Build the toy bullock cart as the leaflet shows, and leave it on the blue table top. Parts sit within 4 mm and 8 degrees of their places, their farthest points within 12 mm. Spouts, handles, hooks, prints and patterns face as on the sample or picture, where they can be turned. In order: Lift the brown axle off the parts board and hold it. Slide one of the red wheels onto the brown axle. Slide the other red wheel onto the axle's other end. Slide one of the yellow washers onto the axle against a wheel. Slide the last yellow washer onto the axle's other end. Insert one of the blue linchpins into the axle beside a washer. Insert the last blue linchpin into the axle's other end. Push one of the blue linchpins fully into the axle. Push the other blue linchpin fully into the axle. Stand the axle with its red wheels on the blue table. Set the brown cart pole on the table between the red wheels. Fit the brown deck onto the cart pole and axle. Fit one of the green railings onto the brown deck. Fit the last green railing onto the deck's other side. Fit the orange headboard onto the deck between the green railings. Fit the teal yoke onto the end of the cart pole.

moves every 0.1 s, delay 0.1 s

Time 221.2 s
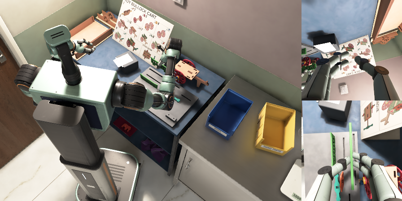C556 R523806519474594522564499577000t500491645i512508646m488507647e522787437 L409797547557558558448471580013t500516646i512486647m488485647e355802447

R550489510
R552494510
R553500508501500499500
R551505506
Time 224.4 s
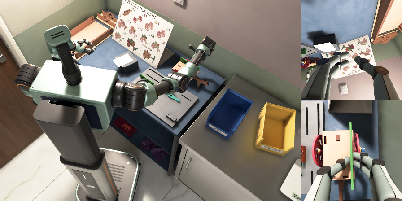C556 R570814527476594523563497578005t500488645i512510646m488510647e537763448 L409797547557558558448471580013t500516646i512486647m488485647e355802446

R502482494t500490500i500510500
R499476488501501502500
R492473481504501505500t500498500m500504500
R479481475506500508500m500501500
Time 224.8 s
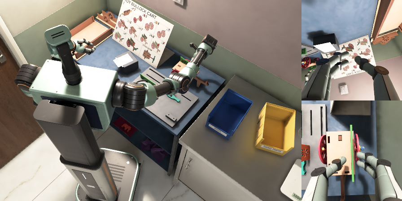C556 R570808525475594524563497577026t500477645i512520646m488521646e540764446 L409797547557558558448471580013t500516646i512486647m488485647e355802446

R468491471507500509500i500501500
R461500470508500510500
R457506470508500512500
R455512472508500512500
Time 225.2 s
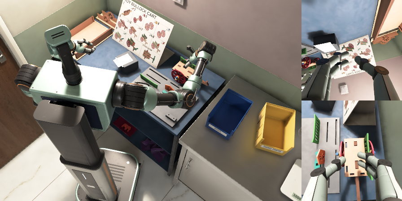C556 R558803514465587534564496577028t500477646i512522646m488522646e546773425 L410797546557558558448471581013t500516646i512486647m488485647e355802447

R455516475508500511500
R455520477508500511500
R457522479507500511500
R458525482507500511500
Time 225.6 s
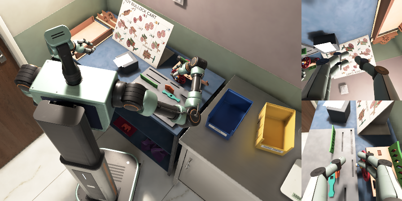C556 R536811502451575544565498576028t500477646i512522646m488522646e549775397 L409797546557558558448471580013t500516646i512486647m488485647e355802447

R458529484508500511500
R460530488507500509500
R464529493506500508500
R472523499504500506500
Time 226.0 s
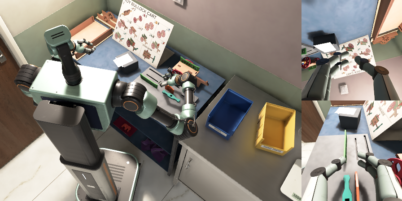C556 R520822497441563550565499576028t500477646i512522646m488522646e543781389 L409797546557558558448471580013t500516646i512486647m488485647e355802447

R481516503503500504500
R491507504
R497502501
hold
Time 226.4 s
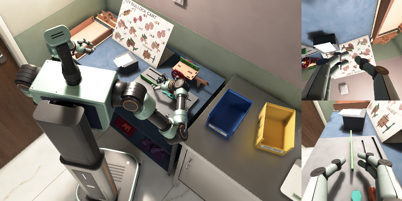C556 R512829498437557553565500576028t500477646i512522646m488522646e534789388 L409797547557558558448471580013t500516646i512486647m488485647e355802447

hold
hold
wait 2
R501499499
hold
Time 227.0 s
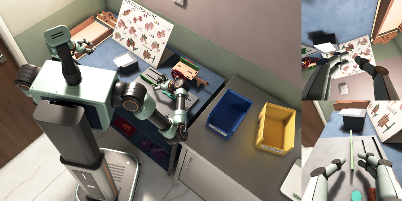C556 R512830498438557553565500576028t500477646i512522646m488522646e534789388 L409797547557558558448471580013t500516646i512486647m488485647e355802447

hold
hold
R496502502t500505500i500495500m500495500
R493504505
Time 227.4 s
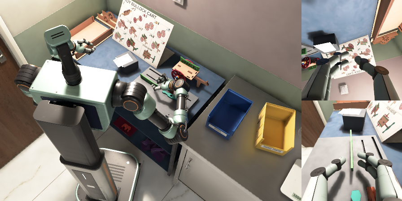C556 R512830498438557553565500576028t500477646i512522646m488522646e534789388 L409797547557558558448471580013t500516646i512486647m488485647e355802447

R491506506t500505500
R491507506t500505500i500495500m500495500
R492505506t500505500i500495500m500495500
R493504504t500505500m500495500
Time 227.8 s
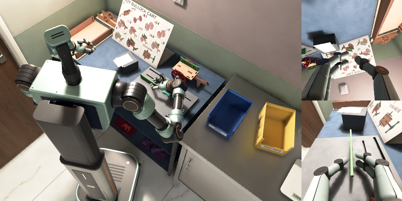C556 R509833501438557553565500576015t500484646i512516646m488516646e530792391 L409797547557558558448471580013t500516646i512486647m488485647e355802447

R496502502t500505500i500495500m500495500
R498500500t500505500i500495500m500495500
Rt500505500i500495500m500495500
Rt500505500i500495500m500495500
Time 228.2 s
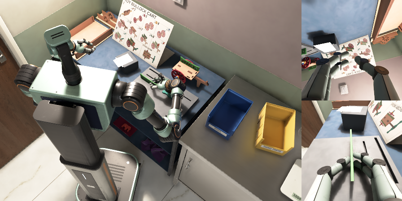C556 R507834502438557553565500576004t500489646i512511647m488510647e527794393 L409797547557558558448471580013t500516646i512486647m488485647e355802447

Rt500504498i500497499m500497499
Rt500512494i500491496m500491496
Rt500520488i500485492m500485492
R500498499t500521488i500484492m500484492
R500493499t500521488i500483492m500483492
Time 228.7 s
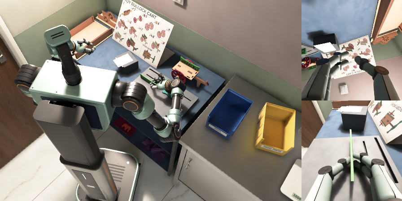C556 R507834502438557553565500576000t500491645i512509646m488509646e527794393 L409797547557558558448471580013t500516646i512486647m488485647e355802447

R499487499
R499484499
R499486499
R500491499
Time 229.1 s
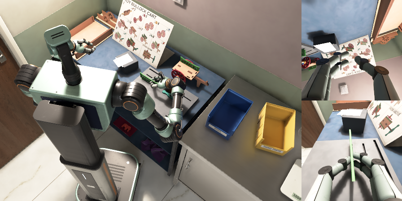C556 R507830502438557553565500576000t500492645i512509646m488508646e529793392 L409797547557558558448471580013t500516646i512486647m488485647e355802447

hold
hold
hold
R501490500
R505480500
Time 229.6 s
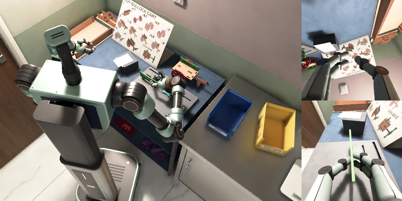C556 R507827502438557553565500576000t500492645i512509646m488508646e531792392 L409797547557558558448471580013t500516646i512486647m488485647e355802447

R518472502
R531466504
R541465506500501500500
R544469506
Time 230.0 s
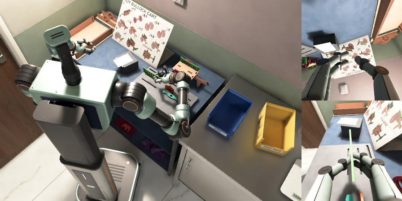C556 R515816503438557553565499576000t500492645i512509646m488508646e540785393 L409797547557558558448471580013t500516646i512486647m488485647e355802447

R546470506
R546470505
R546472505501501499500
R548475506
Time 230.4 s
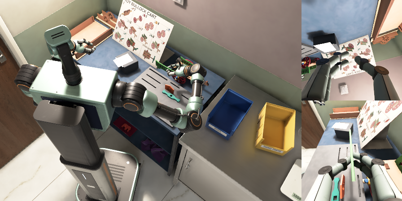C556 R535804506438557554565500576000t500492645i512509646m488508646e550773397 L410797547557558558448471580013t500516646i512486647m488485647e355802447

R549484505
R546498505
R532520503
R516537501
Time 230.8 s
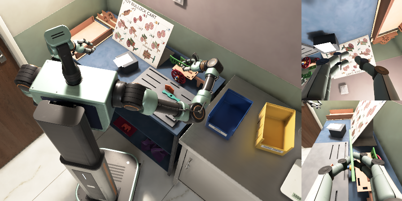C556 R557797508439557555566499575000t500492645i512509646m488508646e553769407 L410797546557558558448471580013t500516646i512486647m488485647e355802447

R505535499
R500523499
R499511499
hold
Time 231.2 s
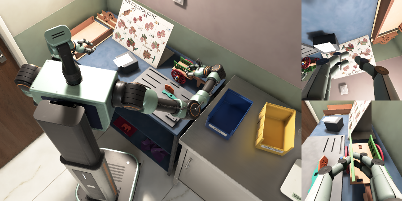C556 R561811509439557555566499575000t500492645i512509646m488508646e549773413 L410797547557559558448471580013t500516646i512486647m488485647e355802447

hold
R499499499
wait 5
R498498499
hold
hold
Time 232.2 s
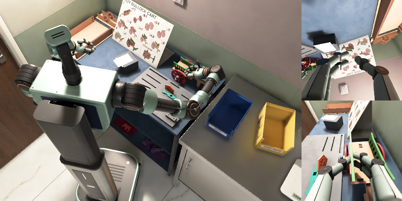C556 R561812509439557555566499575000t500492645i512509646m488508646e549773413 L410797547557558558448471580013t500516646i512486647m488485647e355802447

R499502499
R499505499
R499506499501501501500
R499505499
R499503499500500500500
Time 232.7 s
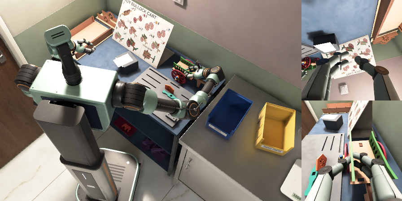C556 R561814509439557555566499575000t500492645i512509646m488508646e548774413 L410797547557558558448471580013t500516646i512486647m488485647e355802447

hold
hold
R498501499t500515492i500487494m500487494 L498493500500500501500
R498502499t500505498i500495498m500495498 L497487503499499502500
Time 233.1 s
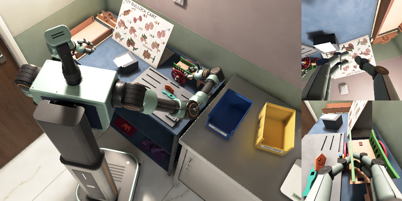C556 R561815509439557555566499575000t500492645i512509646m488508646e548774413 L410797547557558558448471580013t500516646i512486647m488485647e355802447

R499502499t500499500i500501500m500501500 L493483513498498503500
R500501499t500498500i500502500m500502500 L489483522498497505500
Rt500497500i500503500m500503500 L486484526498496506500
R500498498t500497500i500504500m500504500 L486484525498496506500
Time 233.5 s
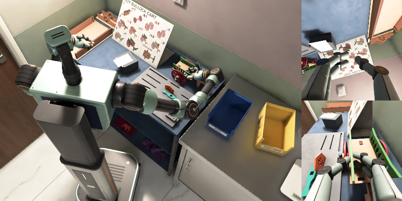C556 R561817509439557555566499575004t500489645i512510647m488510647e548775414 L407791552552562558448470580013t500516646i512486647m488485647e356799455

R504493493t500488500i500511500m500511500 L490487517498497505500
R508488490501500499500 L494492508498498504500
R505480493503499497500t500492500
R497474498506498494500 L499498500
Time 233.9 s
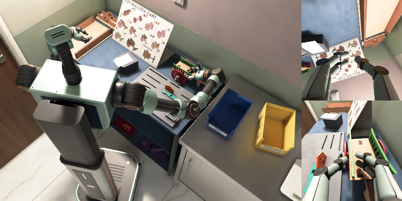C556 R563814507439557555566498575022t500480646i512519647m488519647e549773412 L403786560545568558447469578013t500516646i512486647m488485647e359794465

R480471502509497493500
R464476500509495494500
R461493487504495496500
R466511473497497498500
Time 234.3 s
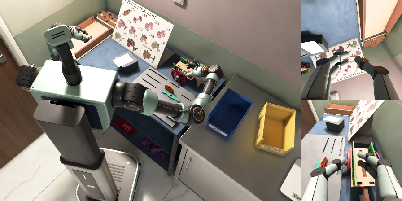C556 R556804507442556559562484577027t500477646i512522647m488522647e553770402 L403786561544568558446468578013t500516646i512486647m488485647e359794466

R475524465493499500500
R482530463491500501500
R487532464490502502500
R490530469491504502500
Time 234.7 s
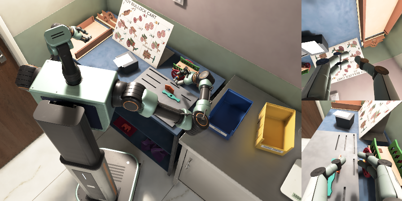C556 R544813494441562552560490579028t500477646i512522647m488522647e555764388 L403786560544568558446468578013t500516646i512486647m488485647e359794466

R491523480494505503500
R493513492497504502500
R495505498
L499499499
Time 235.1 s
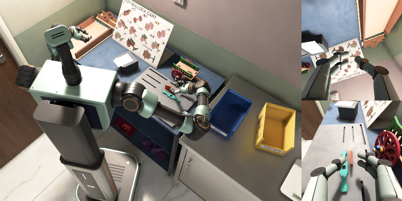C556 R541823485442564550565499576028t500477646i512522647m488522647e555762382 L403786560544568558446468578013t500516646i512486647m488485647e359794466

hold
hold
R495503503t500505500i500495500m500495500
R491507506
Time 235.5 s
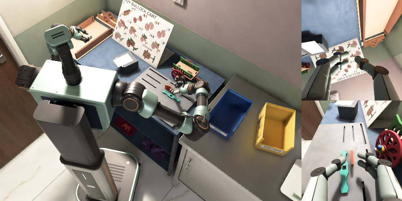C556 R540825486442565550565499576026t500478646i512521647m488521647e554764382 L403786560544568558446468578013t500516646i512486647m488485647e359794466

R490509508t500505500i500495500m500495500
R491508507t500505500i500495500m500495500
R494504503500499500500t500505500i500495500m500495500
Rt500505500i500495500m500495500
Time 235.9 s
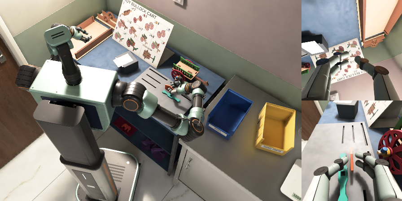C556 R537828489442564550565499576014t500484646i512516647m488515647e550771384 L403786560544568558446468578013t500516646i512486647m488485647e359794466

R499499499500500500500t500505500i500495500m500495500
Rt500505500i500495500m500495500
Rt500505500i500495500m500495500
Rt500501500i500495500m500495500
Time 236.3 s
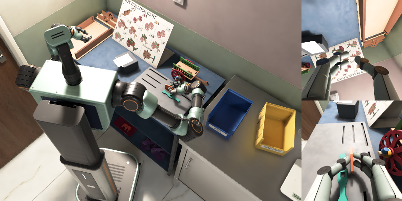C556 R536828489442564550565500576004t500489646i512510647m488510647e549772385 L403786560544568558446468578013t500516646i512486647m488485647e359794466

Rt500505498i500496498m500496498
Rt500513493i500491495m500491495
Rt500521488i500486492m500485492
R499498499t500522487i500484492m500484492
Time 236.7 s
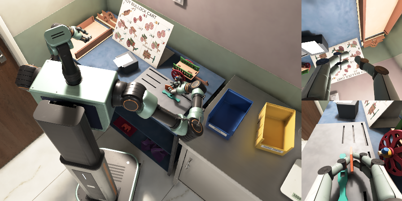C556 R536828489442564550565500576000t500491645i512508646m488508646e549772385 L403786560544568558446468578013t500516646i512486647m488485647e359794466

R499492499t500521489
R499486499
R499484499
R500486499
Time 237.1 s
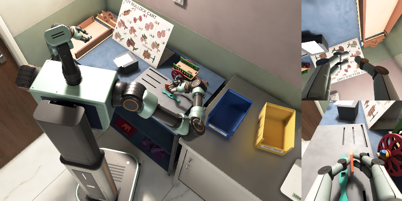C556 R536825489442565550565500576000t500491645i512508646m488508646e551770384 L403786560544568558446468578013t500516646i512486647m488485647e359794466

R499491499
hold
hold
hold
R500495499498501499500
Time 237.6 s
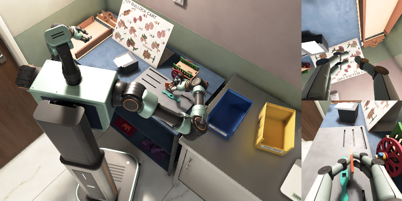C556 R536822489442564550565500576000t500491645i512508646m488508646e553766384 L403786560544568558446468578013t500516646i512486647m488485647e359794466

R500492499496501497500
R500491501493503493500
R502490505490506490500
R505487508490509488500
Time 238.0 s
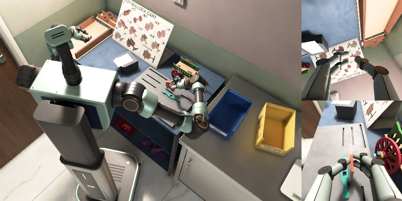C556 R537820489449572546568501574000t500491645i512508646m488508646e555764384 L403786560544568558446468578013t500516646i512486647m488485647e359794466

R506484511493512488500
R506479517497515490500
R504474524501517492500
R499469531505517497500
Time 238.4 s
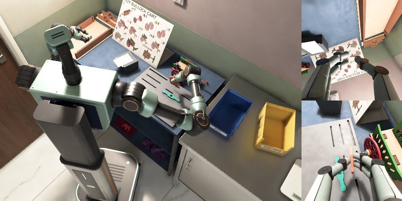C556 R541813496470583547580495559000t500491645i512508646m488508646e556763388 L403786560544568558446468578013t500516646i512486647m488485647e359794466

R494465535509516501500
R490465536511515504500
R488467534511515506500
R491470529509516506500
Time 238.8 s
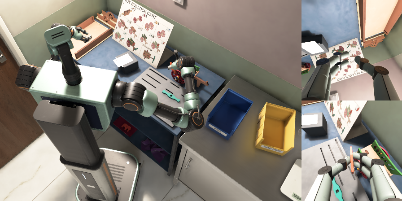C556 R538798512481575563592491538000t500491645i512508646m488508646e551772396 L403786560544568558446468578013t500516646i512486647m488485647e359794466

R495474523507517506500
R505482512505518503500
R516489502502518499500
R526495491499517496500
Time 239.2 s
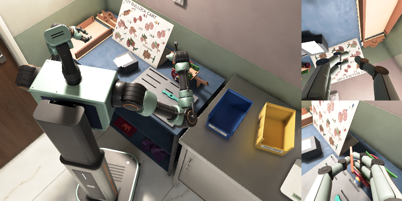C556 R539789521495568573599495512000t500491645i512508646m488508646e546779404 L403786561544568558446469578013t500516646i512486647m488485647e359794466

R533499485498518493500
R536500481498517492500
R536499481498517492500
R534497483499518493500
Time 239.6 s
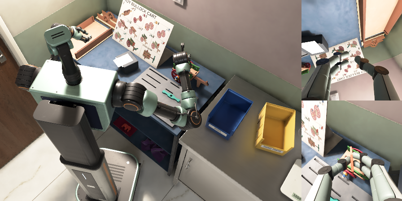C556 R554788514520570569598485487000t500491645i512508646m488508646e550774400 L403786560544568558446468578013t500516646i512486647m488485647e359794466

R531496486501518495500
R525497490504518498500
R520498493507518500500
R513503496507517503500
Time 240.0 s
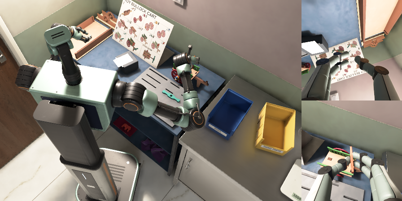C556 R567787509542566563590481460000t500491645i512508646m488508646e552771397 L403786560544568558446468578013t500516646i512486647m488485647e359794466

R509508497507517505500
R505514498507516507500
R502519499506514507500
R501519499503509505500
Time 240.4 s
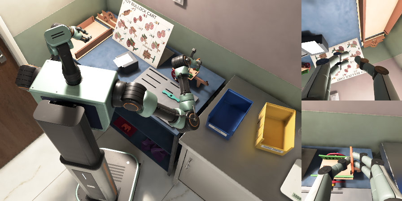C556 R572792509551563558578494438000t500491645i512508646m488508646e547777398 L403786560544568558446468578013t500516646i512486647m488485647e359794466

R500514499501504503500
R500508498
hold
R499499499
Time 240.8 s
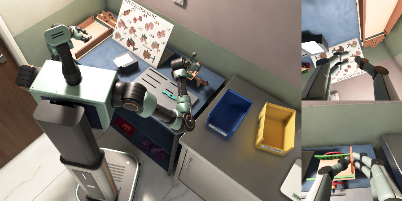C556 R572798508552565556575498433000t500491645i512508646m488508646e543782399 L403786560544568558446468578013t500516646i512486647m488485647e359794466

hold
hold
hold
R499503499
R499509499500501499500
